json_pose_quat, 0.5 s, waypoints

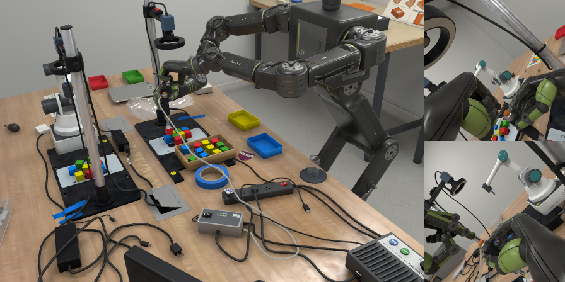R 612 -170 187, 48 88 -1, 88 -48 5, 18, tips 16 28 125, 21 61 125, 5 60 126, -12 59 122, -28 57 109. L 612 -159 240, 49 -26 -83, -54 66 -52, 0, tips 21 -44 80, 17 -48 124, 6 -44 74, -10 -40 66, -22 -39 60. Base. Camera 1064 1195 846, -36 -78 -51, -89 44 -5
{"right": {"position": [0.612, -0.170, 0.187], "rotation": [0.345, -0.603, -0.375, -0.614], "gripper": 0.018, "thumb": [0.016, 0.028, 0.125], "index": [0.021, 0.061, 0.125], "middle": [0.005, 0.060, 0.126], "ring": [-0.012, 0.059, 0.122], "little": [-0.028, 0.057, 0.109]}, "left": {"position": [0.612, -0.159, 0.240], "rotation": [0.191, -0.347, 0.892, -0.218], "gripper": 0.000, "thumb": [0.021, -0.044, 0.080], "index": [0.017, -0.048, 0.124], "middle": [0.006, -0.044, 0.074], "ring": [-0.010, -0.040, 0.066], "little": [-0.022, -0.039, 0.060]}, "base": [0.000, 0.000, 0.000]}

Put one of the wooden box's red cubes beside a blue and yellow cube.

{"right": {"position": [0.618, -0.215, 0.174], "rotation": [0.353, -0.598, -0.387, -0.607], "gripper": 0.004, "thumb": [0.015, 0.043, 0.121], "index": [0.021, 0.056, 0.124], "middle": [0.004, 0.054, 0.123], "ring": [-0.012, 0.058, 0.121], "little": [-0.028, 0.058, 0.109]}, "left": {"position": [0.617, -0.203, 0.226], "rotation": [0.191, -0.352, 0.890, -0.217], "thumb": [0.022, -0.044, 0.081], "index": [0.018, -0.048, 0.125], "little": [-0.022, -0.038, 0.060]}}
